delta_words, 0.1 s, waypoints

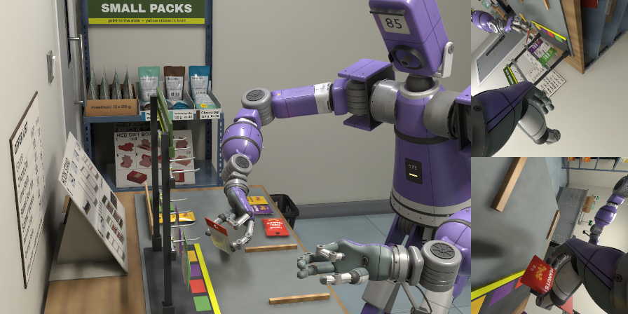R -19 656 1347, -60 44 -67, 78 15 -60, 63, tips 14 6 124, 24 83 125, 7 84 126, -10 40 63. L 146 505 906, -81 -11 -57, 58 -11 -81, 40, tips 15 -19 125, 24 -74 125, 7 -74 125, -10 -40 66. Base. Camera 757, 1 31 95, 100 -2 0

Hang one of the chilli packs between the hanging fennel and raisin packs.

R right 7 up 6 near 15 tipnear 1 cw 7 tipright 2 close 15t500504500i500497500m500498500r500500499 L right 0 tipright 1 open 1t499500500i500500500m500500500r500500500 B500500500
